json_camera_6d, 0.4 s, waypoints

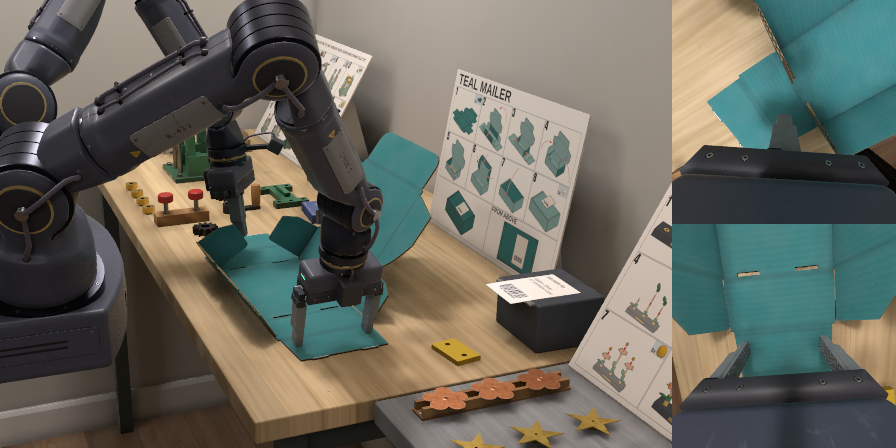R -4 155 1461, -10 84 54, 92 -13 38, 100. L -169 10 1761, 13 95 28, -21 31 -93, 0. Base. Camera 640, 0 -95 -33
{"right": {"position": [-0.004, 0.155, 1.461], "rotation": [-0.386, -0.534, 0.752, 0.917, -0.130, 0.378], "gripper": 0.100}, "left": {"position": [-0.169, 0.010, 1.761], "rotation": [0.969, -0.058, -0.239, -0.211, 0.306, -0.928], "gripper": 0.000}, "base": [0.000, 0.000, 0.000]}

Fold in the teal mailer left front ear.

{"right": {"position": [-0.008, 0.171, 1.464], "rotation": [-0.410, -0.529, 0.743, 0.905, -0.137, 0.402], "gripper": 0.100}, "left": {"position": [-0.167, 0.003, 1.765], "rotation": [0.965, -0.022, -0.260, -0.241, 0.310, -0.920], "gripper": 0.000}, "base": [0.000, 0.000, 0.000]}
